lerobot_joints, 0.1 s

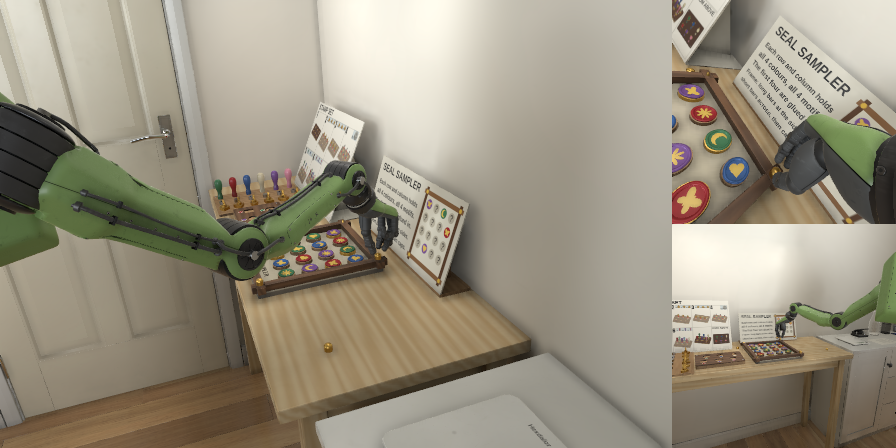R joints 46 4 59 -67 5, 720 -205 62, 0 0 -100, 99 -12 0, 13, tips 15 33 124, 24 60 126, 6 61 125, -10 40 66. Torso joints 688. Base. Camera -127 -817 561, 70 60 -39, 63 -77 -7
{"j1.pos": 45.5, "j2.pos": 4.2, "j3.pos": 58.9, "j4.pos": -67.5, "j5.pos": 4.9, "grip.pos": 13, "thumb_x.pos": 15.2, "thumb_y.pos": 32.7, "thumb_z.pos": 124.5, "index_x.pos": 23.9, "index_y.pos": 59.9, "index_z.pos": 125.7, "middle_x.pos": 5.9, "middle_y.pos": 60.8, "middle_z.pos": 125.4, "ring_x.pos": -9.9, "ring_y.pos": 40.3, "ring_z.pos": 65.8, "t1.pos": 688.4, "forward.pos": 0.0, "left.pos": 0.0, "turn_left.pos": 0.0}

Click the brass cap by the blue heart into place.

{"j1.pos": 45.5, "j2.pos": 4.2, "j3.pos": 58.9, "j4.pos": -67.5, "j5.pos": 4.9, "grip.pos": 4, "thumb_x.pos": 15.2, "thumb_y.pos": 36.7, "thumb_z.pos": 124.5, "index_x.pos": 23.9, "index_y.pos": 53.9, "index_z.pos": 125.7, "middle_x.pos": 5.9, "middle_y.pos": 55.8, "middle_z.pos": 125.4, "ring_x.pos": -9.9, "ring_y.pos": 40.4, "ring_z.pos": 65.6, "t1.pos": 688.4, "forward.pos": 0.1, "left.pos": 0.0, "turn_left.pos": 0.0}
